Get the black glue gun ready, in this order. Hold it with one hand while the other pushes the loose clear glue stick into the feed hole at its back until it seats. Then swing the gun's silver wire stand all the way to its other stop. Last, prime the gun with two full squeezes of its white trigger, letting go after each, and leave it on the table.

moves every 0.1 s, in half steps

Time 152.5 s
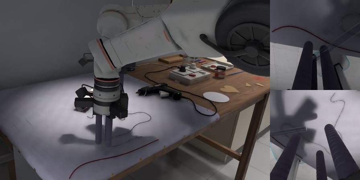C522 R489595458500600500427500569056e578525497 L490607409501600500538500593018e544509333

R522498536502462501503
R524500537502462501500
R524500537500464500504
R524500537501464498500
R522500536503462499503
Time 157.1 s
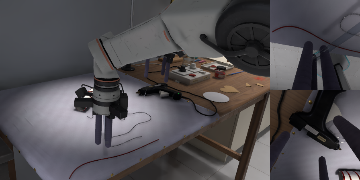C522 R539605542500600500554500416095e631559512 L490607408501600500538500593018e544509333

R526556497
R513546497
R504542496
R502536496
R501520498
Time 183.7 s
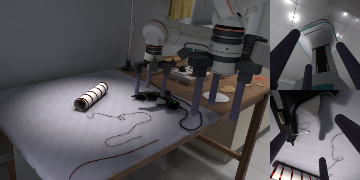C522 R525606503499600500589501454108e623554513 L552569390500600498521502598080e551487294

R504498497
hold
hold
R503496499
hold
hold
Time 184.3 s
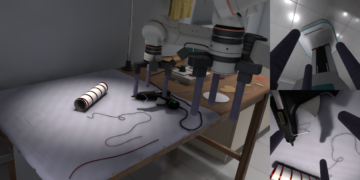C522 R525606503500600500589500454116e623553513 L552569390500600498521502598080e551487294

R537500498500496500500e530526499
R572504499500492500500
R598508500500488500500
R593508502500490500500
R557522498501494498500
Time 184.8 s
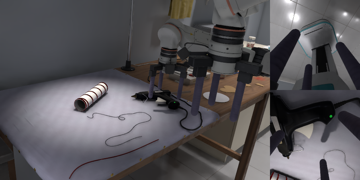C522 R542607503498600500592501460116e638568510 L552569390500600498521502598080e551487294

R526540497499496497500
R508548497
R503546499501500498460
R504526500502500501460
R508504502500500500460
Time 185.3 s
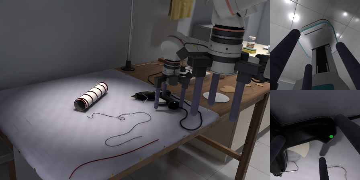C522 R545618503500600500592500462102e642572508 L552569390500600498521502598080e551487294

R509496500500500500473
R506498501
R506498501
hold
hold
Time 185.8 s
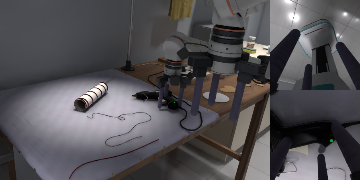C522 R546619504500600500592500462078e643573508 L552569390500600498521502598080e551487294

hold
hold
R499496497500500500530
R496496496
R494498495
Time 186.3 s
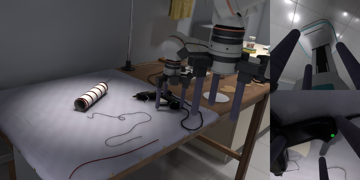C522 R546619503500600500592500462108e643572508 L552569390500600498521502598080e551487294

R496498496
hold
hold
hold
R504498497500500500460
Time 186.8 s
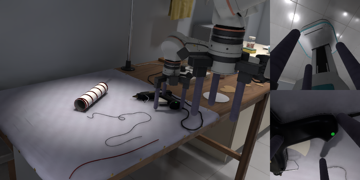C522 R545619503500600500592500462108e642572508 L552569390500600498521502598080e551487294

R504498500500500500460
R506496501500500500460
R506496501500500500464
R506498501
R506498501
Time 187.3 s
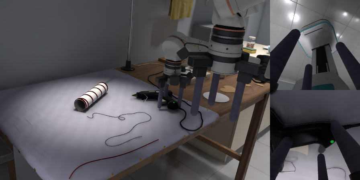C522 R546619504500600499593500462077e643572508 L552569390500600498521502598080e551487294

hold
hold
hold
hold
R499496497500500500535
R496496496
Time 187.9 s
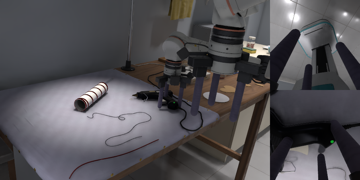C522 R546619504500600499592500462077e643572508 L552569390500600498521502598080e551487294

R496498496
R496498494
hold
R501490498
R503458499
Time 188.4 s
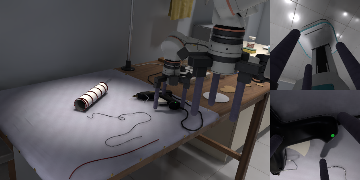C522 R545618503500600499592500462112e642572509 L552569390500600498521502598080e551487294

R501424498
R501410498
R501408498
R501408498
R503414499
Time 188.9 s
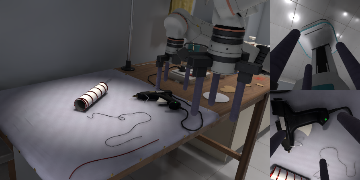C522 R545595503499600499592500462112e638563511 L552569390500600498521502598080e551487294

R504448497
R502482496
hold
hold
hold
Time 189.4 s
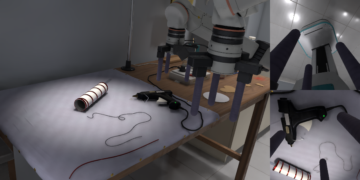C522 R545588503500600499592500462112e636560512 L552569390500600498521502598080e551487294

hold
hold
hold
hold
hold
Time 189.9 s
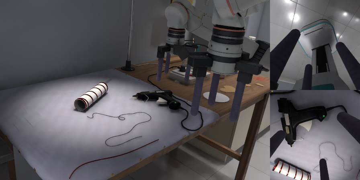C522 R545589503500600499592500462112e636560512 L552569390500600498521502598080e551487294

hold
hold
hold
hold
hold
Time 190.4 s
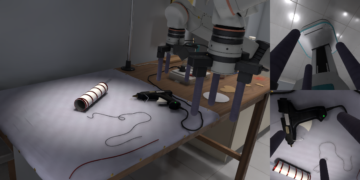C522 R545589503500600499592500462112e636560512 L552569390500600498521502598080e551487294

done
